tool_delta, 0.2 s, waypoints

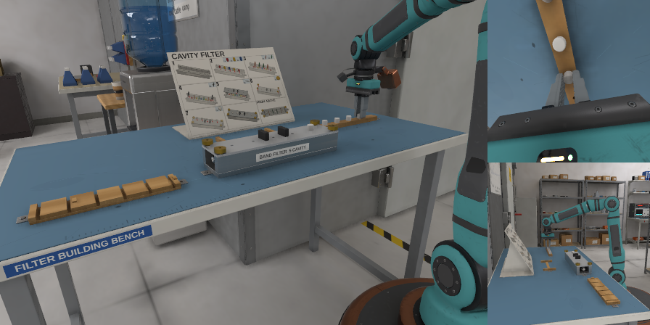R 411 262 1144, 0 100 0, -48 0 88, 16. Camera 295, -1 36 93, 100 4 0

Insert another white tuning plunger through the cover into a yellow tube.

R502499481500500500484
